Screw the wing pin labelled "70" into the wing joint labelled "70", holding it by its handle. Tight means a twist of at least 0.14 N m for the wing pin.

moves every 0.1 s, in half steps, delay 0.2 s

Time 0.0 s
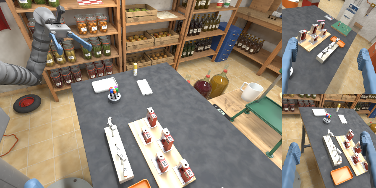C544 R455566261508541591590458511124e454618175 L436583397572525435440475424124e354638415

hold
L506502495508498504500
L517506486519496511496
L536510472534496517500
L551516458547494524489
L559520446554492527500
L560524438552492525500
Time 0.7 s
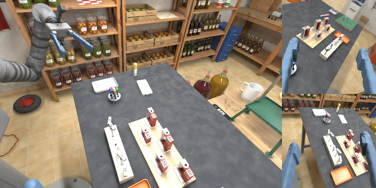C544 R455566261508541591590458511124e454618175 L440583394571537439442480421115e354634419

L561524435550494522500
L556524436545496518484e513322571
L545522444535496516500e512336554
L534520453524496512500e526380533
L531518458519496508500e558440516
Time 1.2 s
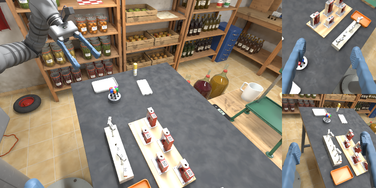C544 R455566261508541591590458511124e454618175 L452588381563566460447500415093e357606436

L531516458516498508500e591482505
L531514455516500508500e612502497
L533516451519500508483e631508486
L548526425524502512500e675500470
L562536394531502514466e711480449
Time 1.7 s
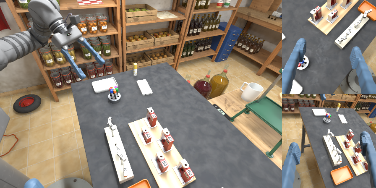C544 R455566261508541591590458511124e454618175 L458592373559575471448508415093e369591440

L573546369532504515500
L575550358531504514474
L571556353527506515500e688442396
L570560352522506516488e663440388
L567566352519508518500e641438382
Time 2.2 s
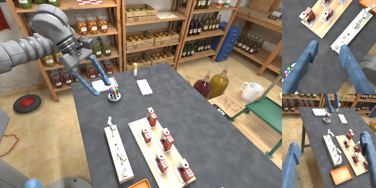C544 R455566261508541591590458511124e455618175 L471600351551585485445519419043e408588430

L564574354516510520497e625452374
L560582359515510529500e612476364
L555590366512512539500
L545592386511510547500
L534588410508510552500
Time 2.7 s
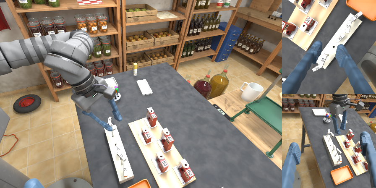C544 R455566261508541591590458511124e455618175 L484614322536593495437520425030e438577406

L521572443505508549500
L511554466502506542500
L505532484501502527500
hold
L500506497
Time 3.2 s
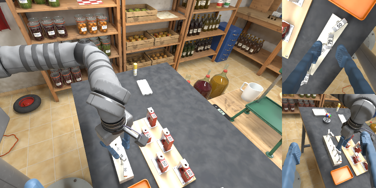C544 R455566261508541591590458511124e454618175 L490628308504600500429503429030e451578382

hold
hold
hold
L501516502500496500500
L501532502500492500500
L501548502500490500500
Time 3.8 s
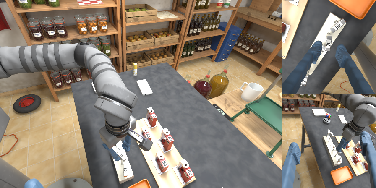C544 R455566261508541591590458511124e454618175 L490630307500600500429500429030e452578380

L501554502
L500546500
L500534500
L500520500
L500510500
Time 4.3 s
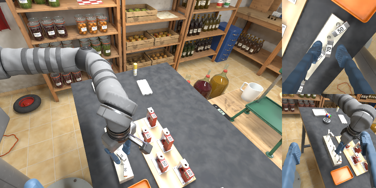C544 R455566261508541591590458511124e454618175 L490638307500600500433500426030e451583380

hold
L500500500500500500470
L500500500
hold
hold
hold
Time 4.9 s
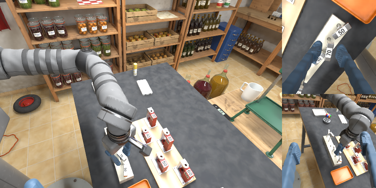C544 R455566261508541591590458511124e454618175 L490640307500600500433500426030e451585380

hold
hold
hold
L500484500e500498500
L500468500
L500442500
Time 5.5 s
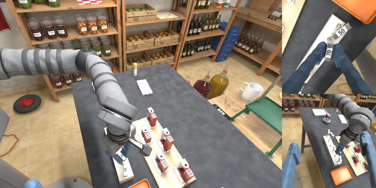C544 R455566261508541591590458511124e454618175 L490640307500600500433500426011e451585380

L501422502
L505402509
L512392521
L527394550498502501500
L544404580e483430536
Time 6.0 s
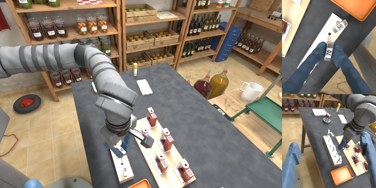C544 R455566261508541591590458511124e454618175 L491627308500600500433500426011e452578380

L559426608500504500500e476444547
L567448625500504500500
L573468636
L574482640500504500500
L575494642
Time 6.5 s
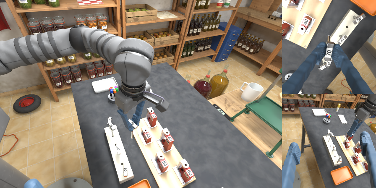C544 R455566261508541591590458511124e454618175 L501611326500600499431499427011e448565387

L575502639502504499500
L570510628
L560514613
L547518590
L534518567502502499500
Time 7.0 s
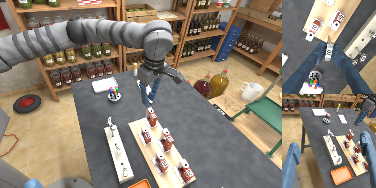C544 R455566261508541591590458511124e454618175 L515611353499600499430499429011e444561394

L521514540
L510508520
L503504508502500499500
hold
L500500500
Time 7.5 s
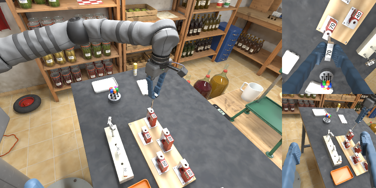C544 R455566261508541591590458511124e454618175 L521613364499600500429499430011e444561394

hold
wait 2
L502508499
L502516499
L502520499
L502520499
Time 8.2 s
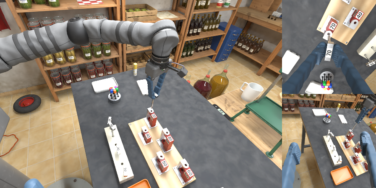C544 R455566261508541591590458511124e454618175 L521614364500600500429500430011e444561394

L500520500e501520502
L500522500
L500526500
L500532500
L500544500
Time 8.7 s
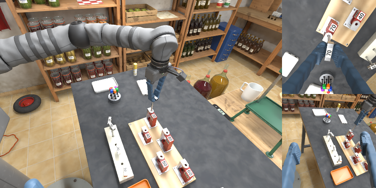C544 R455566261508541591590458511124e454618175 L521618364500600500429500430011e444565395

L500554500
L500556500
L500556500
L500546500
L500538500
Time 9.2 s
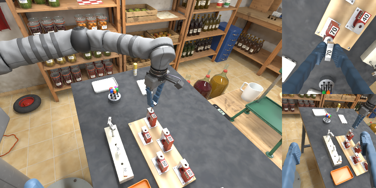C544 R455566261508541591590458511124e454618175 L521628364500600500429500430011e445570396

L500528500
L500522500
L500516500
L500512500
hold
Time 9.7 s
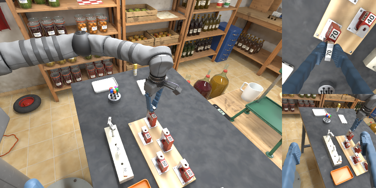C544 R455566261508541591590458511124e454618175 L521635364500600500429500430011e444574396

L500504500
hold
hold
L502502499500542500504
L502502499500586500500
L502502499500620500500e500486500
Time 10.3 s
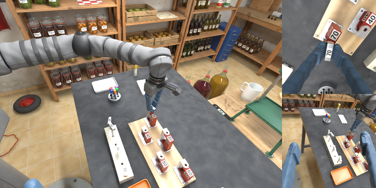C544 R455566261508541591590458511124e454618175 L521635364500600500429500430011e444575396

L502502499500632500500e500486500
L500502497500636500500
L500502497500638500500
L500502497500640500500
L499502498500640500500
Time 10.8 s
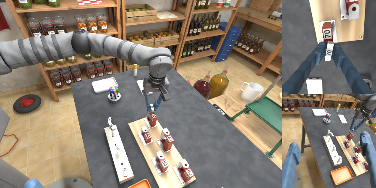C544 R455566261508541591590458511124e454618175 L521636364500600500400500494012e444572396

L499502498500640500500
L499502498501634502539
L499502498501598502500
L499502498501556502500
hold
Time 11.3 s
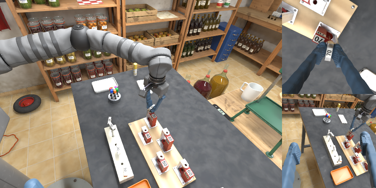C544 R455566261508541591590458511124e454618175 L521636364500600500437500577012e444568396

L500502500500508500500
L501500502
hold
hold
hold
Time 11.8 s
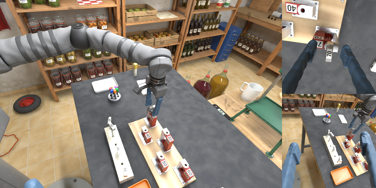C544 R455566261508541591590458511124e454618175 L521636364500600500458499591051e444567396

L500500500500450500500e501514502
L500500500500400500500e501520502
L500500500500362500500e501524502
L500500500502346499500e501522502
L500500500502340499500e501524502
L500500500502338499500
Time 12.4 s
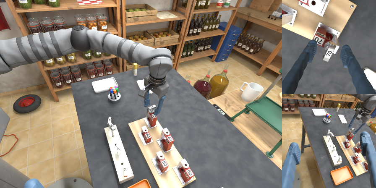C544 R455566261508541591590458511124e454618175 L521636364500600500425500566051e444569396

L500500500502338499500
L500502500500338500500
L502500499500338497500
L500500500500336497500
L500500500502336499500e499532498
